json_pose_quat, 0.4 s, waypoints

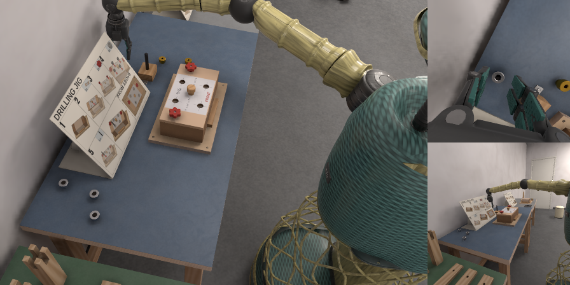R 952 -592 69, 0 0 -100, -99 -11 0, 48. Base. Camera 560 636 1115, -2 -61 -79, -99 -7 7
{"arm": {"position": [0.952, -0.592, 0.069], "rotation": [0.001, -0.746, 0.666, -0.001], "gripper": 0.048}, "base": [0.000, 0.000, 0.000]}

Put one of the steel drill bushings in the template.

{"arm": {"position": [0.952, -0.590, 0.030], "rotation": [-0.002, -0.746, 0.666, 0.002]}}
